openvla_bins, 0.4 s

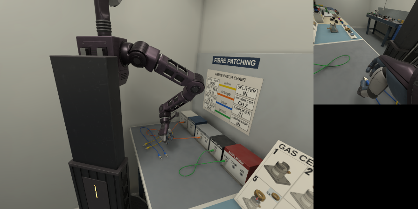R 81 223 847, 42 90 11, -56 36 -75, 13, tips 14 21 90, 14 57 91, 5 36 62, -8 34 56, -18 33 50. Base. Camera 576, 1 -94 -34

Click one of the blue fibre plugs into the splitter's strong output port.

94 147 145 115 168 150 41 128 128 128 128 128 128 128 128 128 128 128 128 128 128 128 128 128 128
